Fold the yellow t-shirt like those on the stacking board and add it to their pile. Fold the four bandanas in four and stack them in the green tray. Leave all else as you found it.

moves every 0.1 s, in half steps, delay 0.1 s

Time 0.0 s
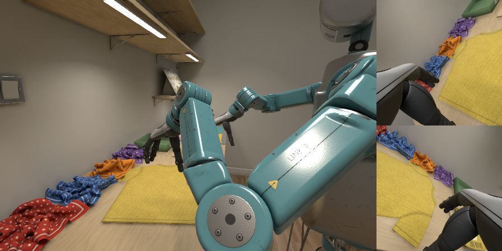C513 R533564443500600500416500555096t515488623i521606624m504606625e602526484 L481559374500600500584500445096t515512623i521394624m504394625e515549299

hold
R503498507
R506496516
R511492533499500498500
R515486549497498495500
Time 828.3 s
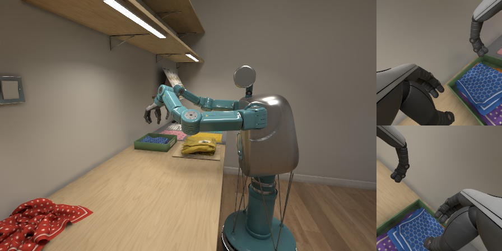C513 R453560562496598481400497504042t515518624i521575625m504575626e535542610 L445560525504598518594503465042t514482624i521425625m504425626e501545453

B500552500
B500556501
B500559501
B500562501
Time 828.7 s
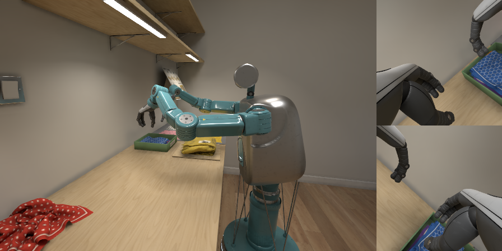C513 R447560538496598481400497504042t515518624i521575625m504575626e530542588 L440560501504598518594503465042t514482624i521425625m504425626e497545431

B500565500
B500568500
B500570501
B500572501
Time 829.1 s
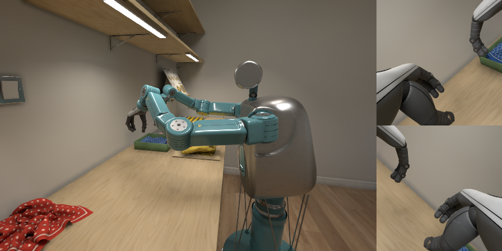C513 R441560510496598481400497504042t515518624i521575625m504575626e524542560 L434560473504598518594503465042t514482624i521425625m504425626e491545403

B500572501
B500573500
R500500500 B500573500
B500573501
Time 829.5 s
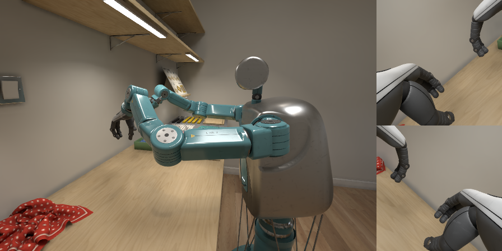C513 R434560478496598481400497504042t515518624i521575625m504575626e517542529 L427560441504598518594503465042t514482624i521425625m504425626e484545372

B500572501
B500570501
B500568500
B500566500
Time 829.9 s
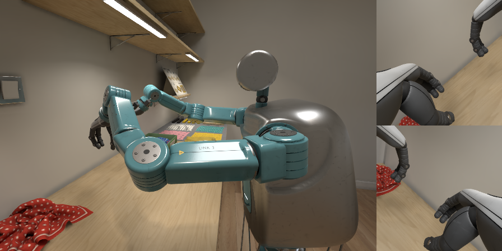C513 R428560446496598481400497503042t515518624i521575625m504575626e510542497 L420560409504598519594503466042t514482624i521425625m504425626e478545340

B500564501
B500561501
B500558501
B500554500
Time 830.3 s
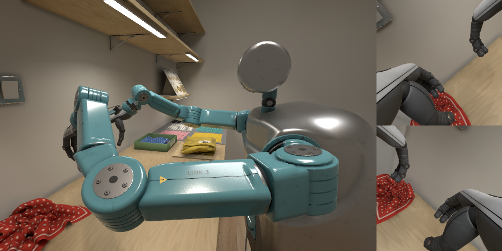C513 R422560419496598481400497503042t515518624i521575625m504575626e504542470 L415560382504598519594503466042t514482624i521425625m504425626e472545312

B500550500
B500545500
B500540501
B500536501
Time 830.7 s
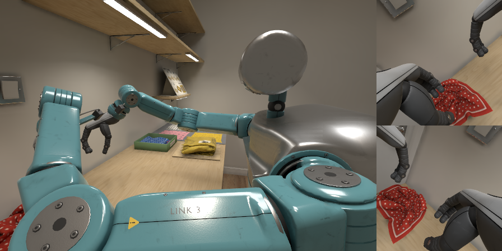C513 R418560398496598481400497503042t515518624i521575625m504575626e499542448 L410560361504598519594503466042t514482624i521425625m504425626e468545290

B500531500
B500525500
B500519500
B500513500
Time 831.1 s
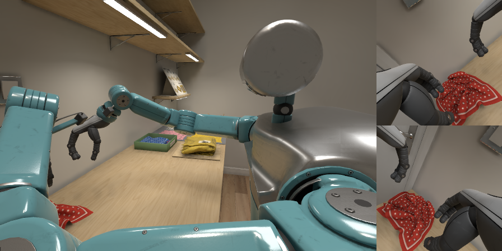C513 R415560385496598481400497503042t515518624i521575625m504575626e496542434 L408560348504598519594503466042t514482624i521425625m504425626e465545276

B500508500
hold
hold
hold
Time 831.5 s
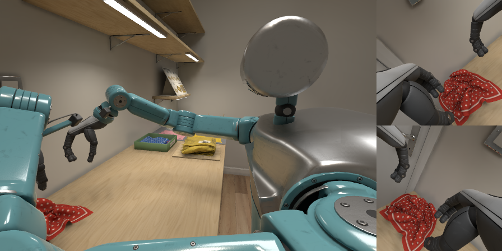C513 R414560382496598481400497503042t515518624i521575625m504575626e496542430 L407560345504598519594503466042t514482624i521425625m504425626e464545273

hold
hold
R498506500500504500500t500502500i500499500m500499500 L496506499t501495500i500504500m501504500
R498516500502506500500t501506499i500497499m500498499 L490516498498498500500t501494500i500505500m501505500
R496528499502510499500t500503500i500498500m500498500 L484528498498498501500m500505500
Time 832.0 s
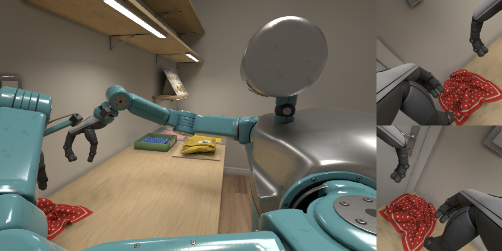C513 R414560383496598481400497504041t515518624i521575625m504575626e496542430 L407560346503598519594503466040t515481624i521426625m504426626e464545273

R492538500504516499500t500504500i500498500 L480538497498496501500i500501500m500501500
R490548500504522499500t500507499i500496500m500498500 L476550496498496501500t500493499i499504499m500502499
R492556498504524499500t500499500i500499500m500499500 L472556495495494503500t500499500i500501500m500501500
R492562498506526499500i500501500 L474562496495494503500t500496499i500503499m500502499
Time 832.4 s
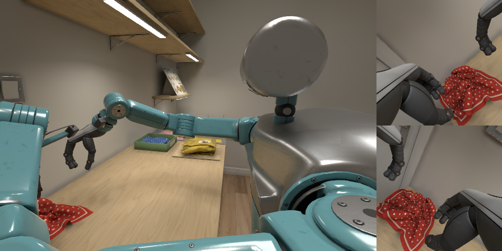C513 R413568383495599484401497515033t515524624i521572625m504573625e495545428 L403568345502599517595503468030t515475624i521430625m504430625e464548273

R494564499506528499500m500501500 L478564497495494503500t500503500i500499500m500499500
R496566499506528499500i500501500 L484566498495494503500m500499500
R496566499506526499500 L490566500495496503500t500503501
R498568500504518501500e499524487 L494568499496496501500i500499501
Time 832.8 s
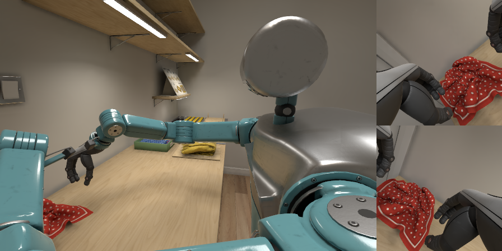C513 R412581382493599489406497534036t515522624i521573625m504573625e494551425 L398581344500599513596504472029t515474624i521431625m504431625e465554275

R500566500502510500500 L498566500
R500560500 L500558500
R500550500 L502550500
R500536500 L500536500e503512497
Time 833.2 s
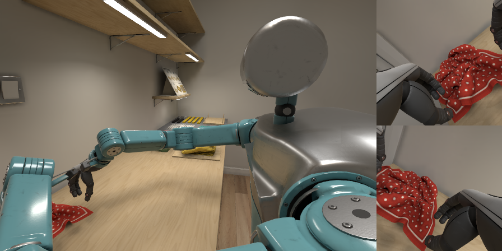C513 R411594383492599492409496542036t515522624i521572625m504573625e494556423 L397594344499599511596504474031t515476625i521430626m504430625e466560276

R500524502 L500524500
R500512500 L500512500
R500504500
L500500500
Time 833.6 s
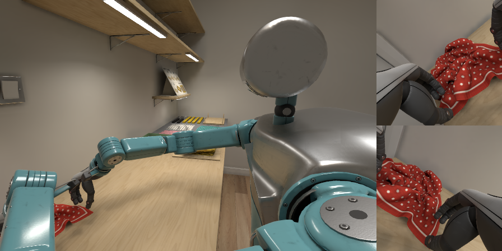C513 R411600383492599492409496542036t515522624i521572625m504573625e495559422 L397600344499599511596504474031t515476625i521430626m504430625e467562275

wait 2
R500504500 L500504500
R500510500 L500510500
R500518500500502500500 L500518500
R500522500 L500522500
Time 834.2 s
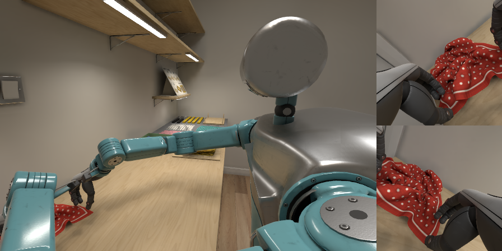C513 R411601383492599492409496542036t515522624i521572625m504573625e495560422 L397601344499599511596504474031t515476625i521430626m504430625e467563275

R500524500 L500524500
R500524500 L500524502
R500520500 L500520502
R500514500 L500514500
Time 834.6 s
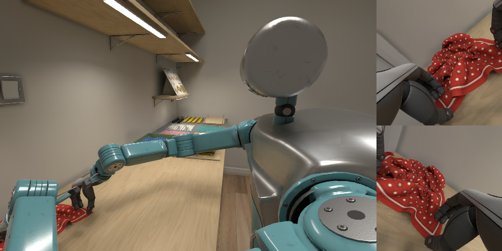C513 R411606383492599492410496543036t515522624i521572625m504573625e495562422 L397606344499599511596504474031t515476625i521430626m504430625e468565276

L500506500
R500502500
hold
hold
R500502500 L500502500
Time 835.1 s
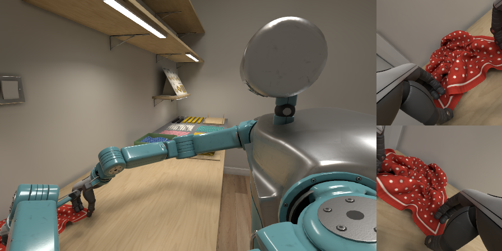C513 R411608383492599492410496543036t515522624i521572625m504573625e496563421 L397608344499599511596504474031t515476625i521430626m504430625e468566276

R500506500 L500506500
R500508500 L500508502
R500510500 L500512502
R498512500
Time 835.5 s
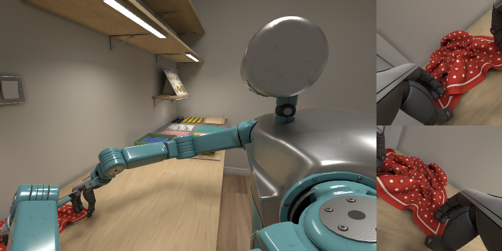C513 R411608383492599492410496543036t515522624i521572625m504573625e496563421 L397608344499599511596504474031t515476624i521430626m504430625e468566276

Rm499499500
Rt501501500i500499500 Lt501498500i500502500
Rt501507499i500496499m500498499 Lt501494499i500505499m500501500
R500510502t502513498i500492499m500496499 Lt501490498i500507498m500503499
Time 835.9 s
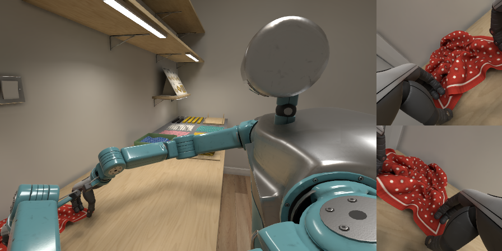C513 R411608382492599492410496543036t514521624i521572625m504572625e496563421 L397608344499599511596504474030t515475624i521431626m504430625e468566276

Rt502517497i500490498m500495499 Lt501491498
Rm500496499 L498512500t501495499i500502500m500502500
R500508500t499491502i500505501m500502502 Lt500499500i500499501m500500501
Rt499489503i500506502m500501502 Lt500497500i500501500m500501501
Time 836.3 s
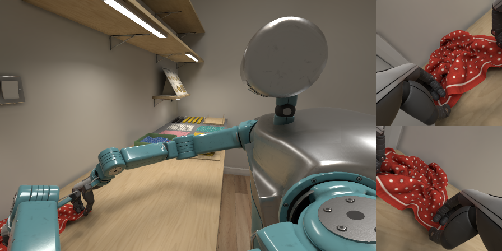C513 R411609383492599492410496543014t516537621i521562623m504568623e496564421 L397608344499599511596504474018t515468623i521437624m504433624e468566276

R500510498500500498500t499489503m500502503 L500512498t500496499i500503499
Rt499491502 Lt500498500i500502500
Rt499491502 Lt500501501
Rt499491501 L500514500t500503501i500498501
R502512500t499491501m500503501
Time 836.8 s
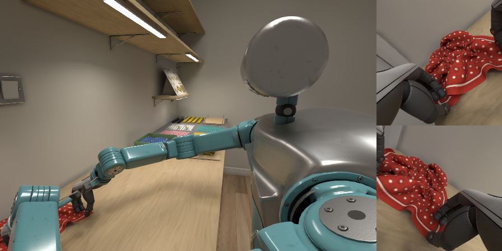C513 R411608383492599492410496543025t516528624i521569625m504568625e495563421 L397608344498599512596505474014t515465623i521438624m504434624e468566276

Rt499497501i500498500m500500501 Lt500503501
Rt499499500i500499500 Lt500504501i500499500m500500501
Rt500505499i500497499m500498499 L502514499t500506501i500498500
Rt500509498i500495499m500496499
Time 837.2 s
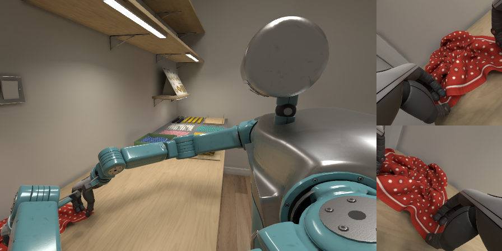C513 R411608383492599492410496543027t516526624i521568625m504568626e496563421 L397608344498599512596505474015t515466623i521437625m504435624e468566276

Rt501515497i500491498m500495499 Lt500504501m500498501
R500510500t501519494i499489496m500494498 Lt500499501i500502500m500499501
Rt501514496i499491498m500495499 Lt501493499i500506499m500501500
Rt499489503i500506502m500503502 Lt501488497i500509498m500503500
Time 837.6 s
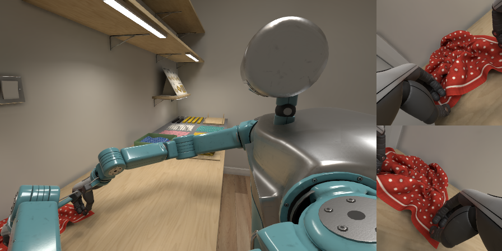C513 R411609383492599493410496543002t517542620i520557622m504562623e496564421 L397608344498599512596505474016t515467623i521436625m504435624e468566276

R500508500t498488504m500504502 Lt502485495i500510497m500504499
R500510500t499495502i501503501m500501501 Lt501490497m500504500
R500512500t500505499i500496499m500500501 Lt500497499i500503499
Rt500504500 Lt500499500i499501500m500500501
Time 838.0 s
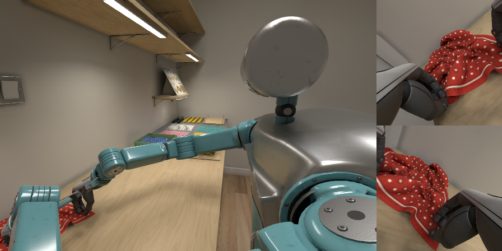C513 R411608383492599492410496543011t516536622i521562625m504562623e496564421 L397609344498599512596505474002t516457621i521443623m504438623e468567276

Rt500508498i500494498m500498500 L500514498i499502500m500500501
Rt500507498i500495499m500498500
Rt500505498i500497499 Lt500501501i500501500
Rt500501500i500500501m500499501 Lt500502501m500499502
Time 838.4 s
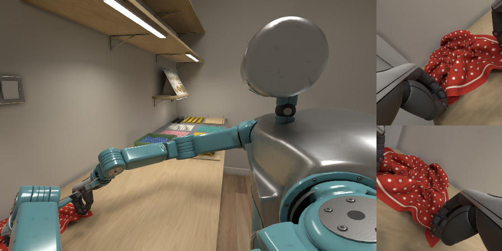C513 R411609383492599493410496543000t516544621i521556623m504559622e496564421 L397609345498599512596505474002t516458621i520443624m504439623e468567276

Rt500497501i500501501m500501502 Lt500503501i501500500
Rt500495502i500502501 Lt499504501i500499500
Rt500495502i500502501 Li500498501m500498502
Rt499495502i500503501m500502502 L500514498499500498500t499504501
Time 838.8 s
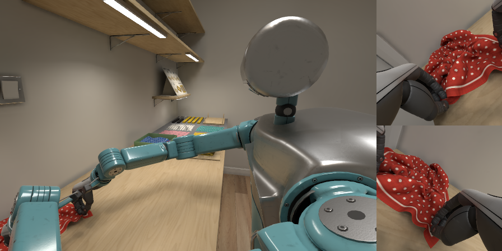C513 R411609383492599493410496543000t516542622i521557624m504558623e496564421 L397608345498599512596505474005t516460622i521442624m504439623e468567276

hold
Rt500500501i500499499m500500501 Lt500499500i500502499m500499501
Rt500505498i500495498m500499500 Lt501494498i500505498m500501500
Rt500506498i500494498 Lt501492498i500506498
Rm500499500 Lm500501501
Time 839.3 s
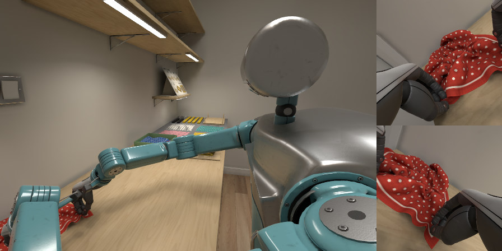C513 R411608383492599493410496543000t516542622i521557624m504558623e496564421 L397609344498599511596505474004t516460622i521443624m504440623e468567276

hold
hold
R500512498
Li500505498m500501500
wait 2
Lm500502501
L502512499
R502508500 L503510497
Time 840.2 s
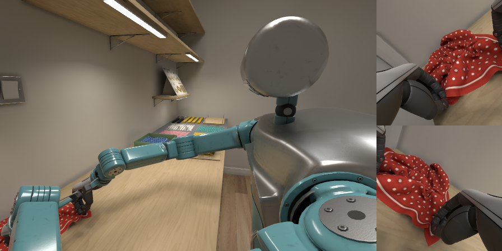C513 R411609383492599493410496543000t516544621i521555623m504557622e496564421 L397609345498599511596505474002t516458622i521443624m504440623e468567276

R501506504 L503506497t500494498
R503500507m500500501 L503502497
R502494511 L505496497
R503486513m500500501 L507488497
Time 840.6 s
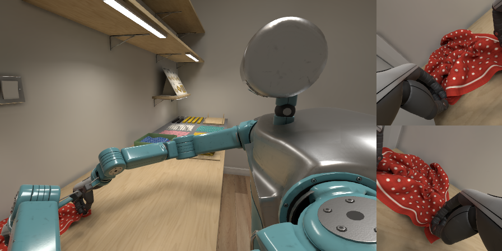C513 R411609383492599492410496543000t516544621i521555623m504556623e496564421 L398608344499599511596504474002t516458622i521443624m504440624e468566276

R503480515 L506482499t500495498i499504499
R503478513t501504499 L504480499t500499500i499502500m500501500
R502482511t500495503i500502502m500500502 L504484499t500501500i500501500m500499500
Rt499496503i500501502m500499502 L502492499i500501500m500499500
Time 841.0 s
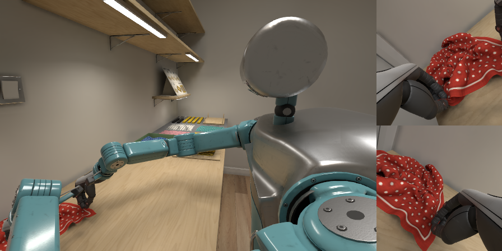C513 R412604386492599492410496543000t516545621i521555623m504556623e496562424 L399604344499599511596504474001t516458622i521444624m504441624e468566275

Rt499498502i500500501m500498501
R500502500t500502501i500496500m500496500 L500500500
R500500500t500495500i500502500m500503500 Lm500501500
R500498500t500488500i500508500m500510500
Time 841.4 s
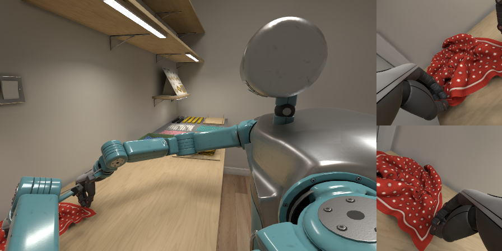C513 R412604387492599492410496543000t515542624i521555625m504554625e496562425 L399604344499599511596504474002t516459622i521444624m504440624e468565274

R500496500t500483500i500515500m500513500 L500500500
R499494498t500481500i500518500m500513500
R499492498t500486500m500513500 L500498500
R499490496 L500496500
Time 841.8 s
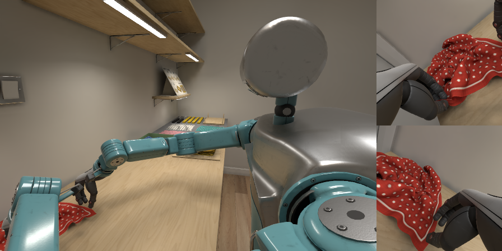C513 R412603387492599492410496543031t515524624i521571625m504568625e496561425 L399604344499599511596504474002t516459622i521444624m504441624e468565274

R499490494 L500494500
R500492490 L500492500
R499496487502500499500 L499492498
R501498486505500497500 L499492496
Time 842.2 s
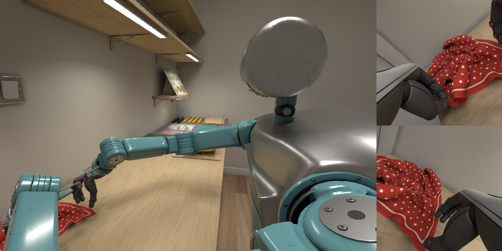C513 R412601385492599492410496543042t515518624i521575625m504575625e496561424 L399602344499599511596504474002t516459622i521444624m504441624e468564274

R501502486505500497500 L499492494
R503502486505500497500 L499492494
R503504488505500497500 L497490493
R502504490505500497500 L497490493
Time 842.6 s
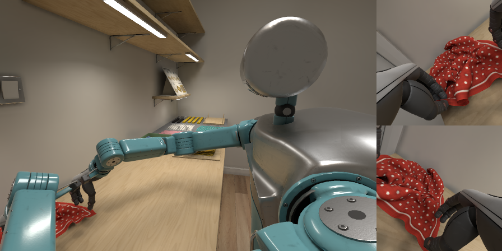C513 R412601382495600496410497543042t515518624i521575625m504575625e494560421 L399600343499599511596504474002t516459622i521444624m504441624e468564273

R501506494 L498490491
R500506498 L500490492
R500506500 L499492494
R500506500 L499494496
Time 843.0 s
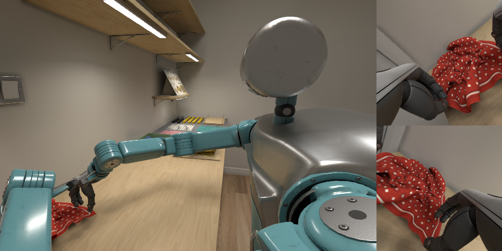C513 R412602381496600498410497543042t515518624i521575625m504575625e494560419 L399598341499599511596504474002t516459622i521444624m504441624e467563272

hold
L499498498
R500502500
hold
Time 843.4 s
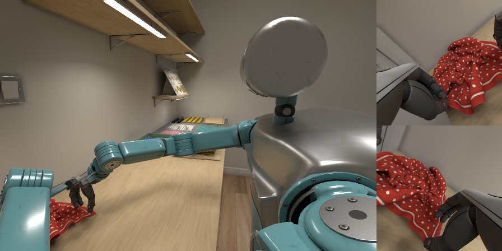C513 R412603381496600498410497543042t515518624i521575625m504575625e494560419 L398597340499599511596504474002t516459622i521444624m504441624e467563272

hold
hold
R500510500500500498500
R500518500
R500524500
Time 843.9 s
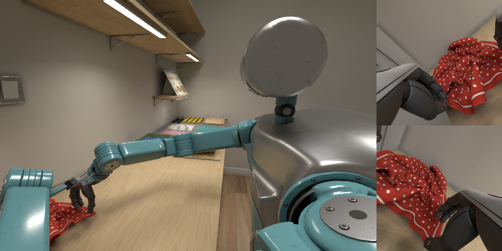C513 R412604381496600498410498543042t515518624i521575625m504575625e494561419 L398597340499599511596504474002t516459622i521444624m504441624e467563272

R500522500
R500514500
R500506500
hold
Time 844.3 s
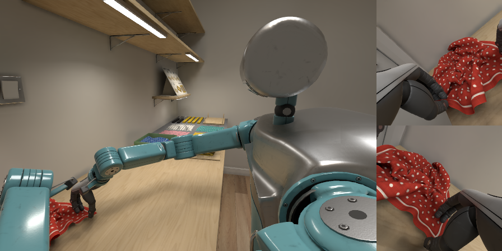C513 R412608381497600498410498543042t515518624i521575625m504575625e494563418 L398597340499599511596504474002t516459622i521444624m504441624e467563272

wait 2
R500502500
R500506500
R500508500
R500510500
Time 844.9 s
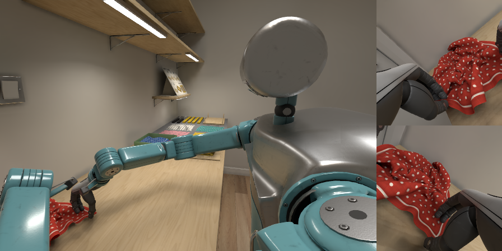C513 R412608381496600498410498543043t515518624i521575625m504575625e494563418 L398597340499599511596504474002t516459622i521444624m504441624e467563272

hold
R500512500
R500510500502500500500t501502500
Rt501507500i500497500m500498500
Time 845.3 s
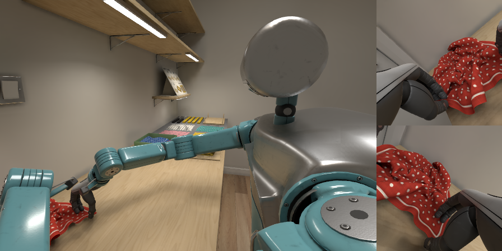C513 R412608381496600497409498542043t514518624i521575625m504575625e494563418 L399597340499599511596504474002t516459622i521444624m504441624e467563272

Rt502514498i500492499m500496499
Rt503524495i500486497m500493498
Rt503528492i499484496m500491498
Rt501517495i499490498
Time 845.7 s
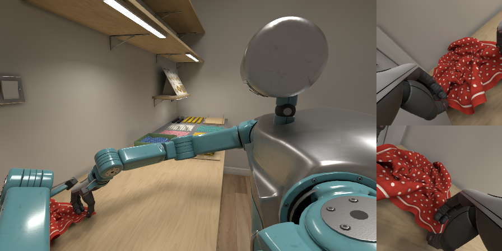C513 R412609381496600498409498542020t516533622i521565623m504570623e494563418 L399598340499599511596504474002t516459622i521444624m504441624e467563272

R502506500t500501501i500499501m500497501
R502506499t499490505i501505503m500500502 L500500500
R502508500t499490504
R502510500t499493503m500500502
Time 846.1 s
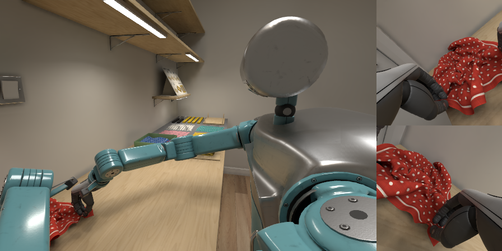C513 R412609381496600499409497542009t516539621i521561624m504565623e494563418 L398597340499599511596504474002t516459622i521444624m504441624e467563272

Rt499494502
hold
Rt499494502i500502501
Rt499492502i500503501m500502501
Rt499490502i500504501m500503501
R502512500t499490502
Rt499489502i500504500m500503501
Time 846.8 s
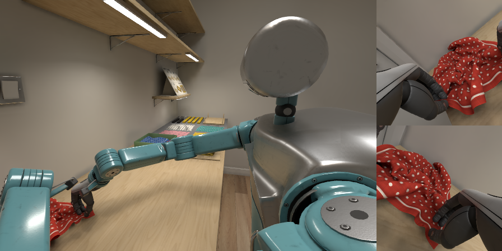C513 R412608381495600498409496542016t516534623i521565625m504565624e494563418 L399597340499599511596504474002t516459622i521444624m504441624e467563272

R502512500t499489502i500504500m500503501
R502510499t499490502i500501500m500500501
Rt499494502m500501501
Rt500502500i500496499m500499500
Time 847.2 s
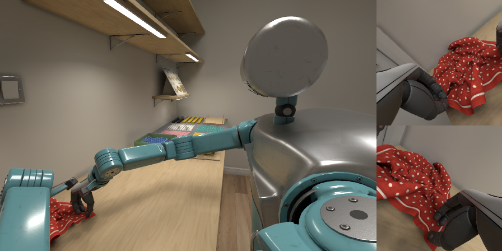C513 R412608381496600498410497542023t515530623i521568625m504567625e494563418 L399597340499599511596504474002t516459622i521444624m504441624e467563272

Rt501508499i500494499m500498499
R502512500t501514496i499490497m500495498
Rt502519494i499488497m500493498
Rt502519493i499487496m500492498
